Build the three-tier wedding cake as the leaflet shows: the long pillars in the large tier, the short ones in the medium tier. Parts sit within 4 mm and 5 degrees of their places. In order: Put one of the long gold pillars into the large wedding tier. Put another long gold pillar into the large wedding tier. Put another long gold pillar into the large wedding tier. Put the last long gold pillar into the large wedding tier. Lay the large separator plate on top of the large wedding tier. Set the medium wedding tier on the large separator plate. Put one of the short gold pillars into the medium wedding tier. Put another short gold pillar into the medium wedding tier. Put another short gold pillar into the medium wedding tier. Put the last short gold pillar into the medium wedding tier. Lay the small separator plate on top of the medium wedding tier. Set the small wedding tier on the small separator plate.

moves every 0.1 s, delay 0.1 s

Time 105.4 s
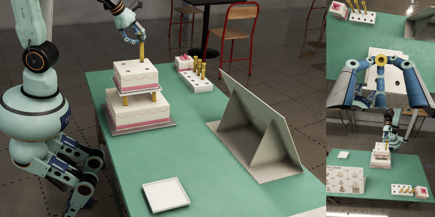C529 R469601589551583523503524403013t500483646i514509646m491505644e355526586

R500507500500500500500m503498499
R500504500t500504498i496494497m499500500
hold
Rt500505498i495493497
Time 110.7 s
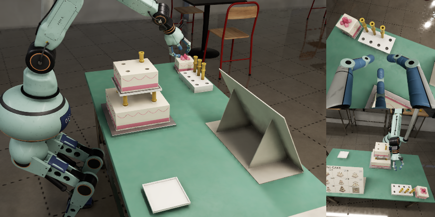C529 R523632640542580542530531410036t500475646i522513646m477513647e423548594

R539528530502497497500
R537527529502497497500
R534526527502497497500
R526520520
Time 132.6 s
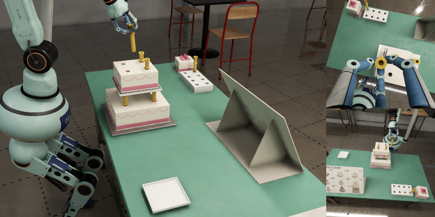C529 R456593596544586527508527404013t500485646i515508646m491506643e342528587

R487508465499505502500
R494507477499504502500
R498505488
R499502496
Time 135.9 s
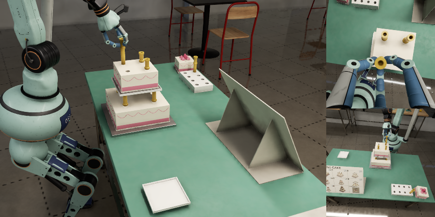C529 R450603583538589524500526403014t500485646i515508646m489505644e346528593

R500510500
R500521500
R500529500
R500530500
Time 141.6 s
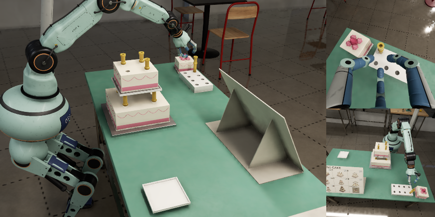C529 R534647684545578543531532410035t500475646i522513647m478512647e436569615

R507504506
hold
hold
R500500500
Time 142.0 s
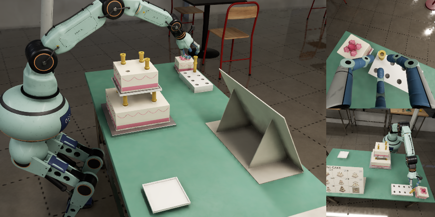C529 R536648685546577544532532411035t500475646i522513647m478512647e437571616

hold
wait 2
R505510502500501500500
R509519505
R510523506
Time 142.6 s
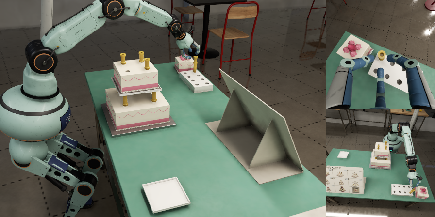C529 R538652686546577543531532410035t500475646i522513647m478512647e439575618

R508520506
R506516505
R504512505
R502507503
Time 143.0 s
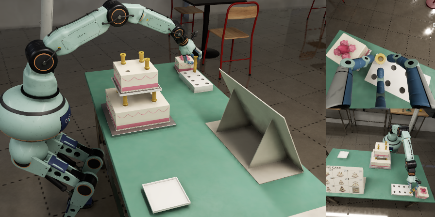C529 R540659688546578543531532410035t500475646i522513647m478512647e441583620

hold
hold
Rt500505501i494497500m506497500
Rt500511501i489494500m511494500
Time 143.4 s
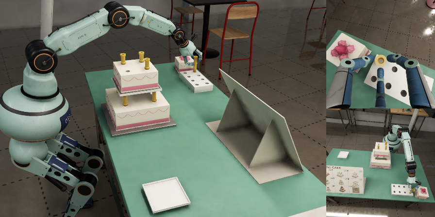C529 R541660689546577544531532410033t500475646i521512647m479512647e442583620

Rt500511501
Rt500506499i495496499m506497499
Ri496497498m503498498
Rt500507496i491494494m508495495
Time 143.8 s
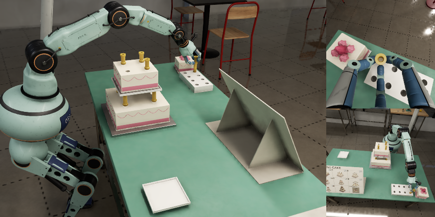C529 R541660689546577543531532410018t500482647i515509648m486508647e441583620

Rt500511495i486491492m513493493
Rt500512494i485491491m514492492
Rt500508496i490493495m508495496
Rt500508496
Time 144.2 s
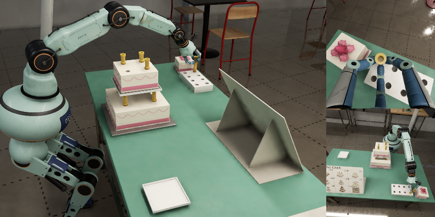C529 R541660689546578543531532410016t500483647i513509647m488507646e442583620

hold
hold
R501492500
R501484500i491492494
R500475500
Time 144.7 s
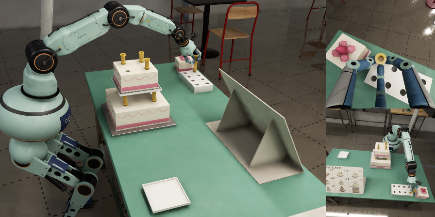C529 R541657689546578543531532410016t500483647i513509647m488507646e441582620

R498469498500501500500
R493464489500504500500
R488462479499506501500i494490495m503498498
R483463470499506502500t500509496i492489495m504498498
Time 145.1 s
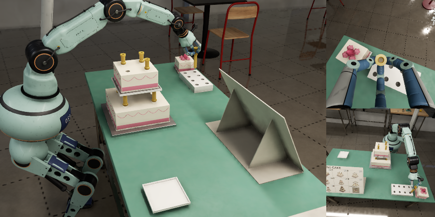C529 R537640683548578540525532409012t500484646i513509646m492505644e436570616

R480465465499507502500t500510495i491488493m505497497
R478468462499507501500t500511495i489488493m506497497
R478471461499506501500t500512495i488487492
R477472460498506502500
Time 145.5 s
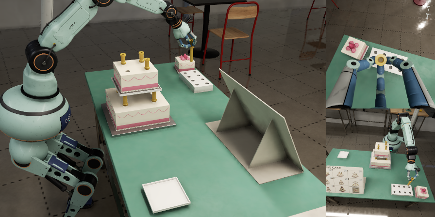C529 R529628668551579536517531407011t500484646i513509647m493504644e425553606

R477473461498506502500
R477473461499506502500
R477473460499506502500t500511494i489486491
R477473460499506502500
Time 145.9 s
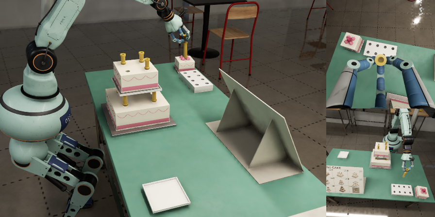C529 R519617651552580530508531405011t500484647i513509647m493504644e412540596

R477472461499506502500
R477471461499506502500
R477472461499507502500i489486492m503498498
R477473461499507502500
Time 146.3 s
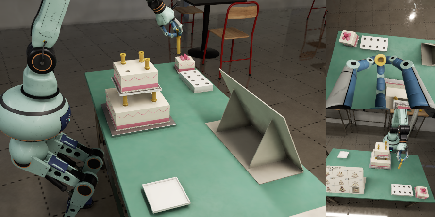C529 R508605634553581525499530405011t500483646i513508646m493504644e397532588

R476472461499507502500
R476472461498507502500
R475473461498507502500
R474475461499508502500m502499499
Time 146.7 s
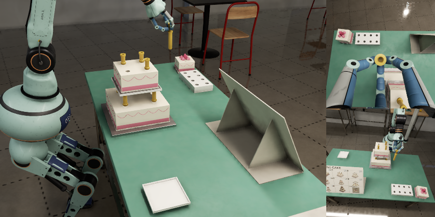C529 R497593617554582519488529405011t500483646i514508646m493504643e382528582

R474476460499508502500
R472479460499508502500
R471481459499509502500
R469485459499509502500
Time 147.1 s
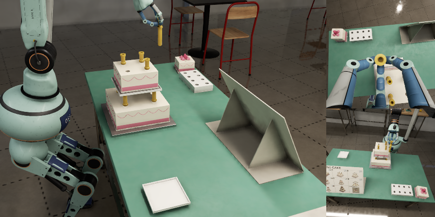C529 R485584600554583512476529407011t500483646i514508646m493504643e366526580

R468490459499509502500
R468496459499510502500t501512495m501499500
R467502459499511502500
R467510460499511502500
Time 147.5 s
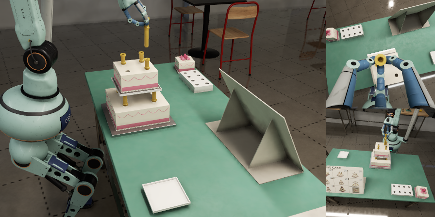C529 R471582582554584504463528411011t500483647i514508646m493504644e351526584

R469517461500510503500
R474523465500509503500
R478527469499509502500t501512494m500499500
R485523478499507501500
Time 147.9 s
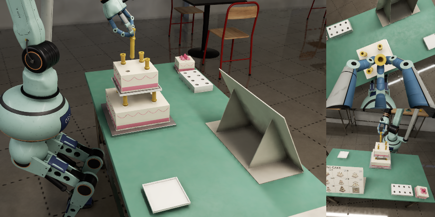C529 R458592566551586496449527418011t500484647i514508647m493504644e345528593

R491516487499504501500
R496508494
hold
R500500500500501500500
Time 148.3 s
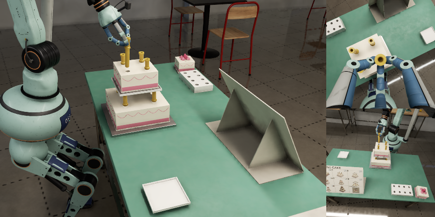C529 R457595564551586495447526419011t500484647i514508647m493504644e344528595

R500500500
hold
hold
hold
R498504501499500499500
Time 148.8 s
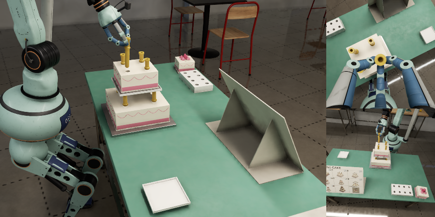C529 R457595564551586494447526420011t500484647i514508647m493504644e344528595

R497508501498500497500
R497508501497500496500
R498505501498500497500
R499503501
